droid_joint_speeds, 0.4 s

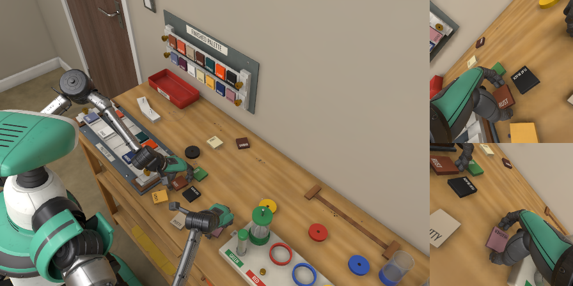R joints 141 101 -126 130 75 -59 17, 452 -323 16, 0 0 -100, 96 29 0, 62, tips 15 8 124, 23 86 125, 6 86 125, -10 40 66, -21 39 59. L joints 127 7 -111 106 70 -68 98, 476 -105 17, -1 0 -100, -99 13 1, 58, tips 15 -10 125, 24 -83 125, 7 -83 125, -10 -40 66, -21 -39 59. Torso joints 161. Base. Camera 64 -754 1042, 46 51 -73, 74 -68 -1

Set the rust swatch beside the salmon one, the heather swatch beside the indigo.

[-0.01, 0.00, 0.00, 0.00, 0.00, 0.01, 0.00, 0.48, 0.000, 0.021, 0.000, -0.001, -0.020, 0.000, 0.000, -0.020, 0.000, 0.000, 0.000, 0.000, 0.000, 0.000, 0.000, -0.01, -0.01, 0.00, -0.01, 0.00, 0.00, 0.00, 0.48, 0.000, -0.013, 0.000, 0.000, 0.012, 0.000, 0.000, 0.012, 0.000, 0.000, 0.000, 0.000, 0.000, 0.000, 0.000, 0.000, 0.000, 0.000, 0.000]
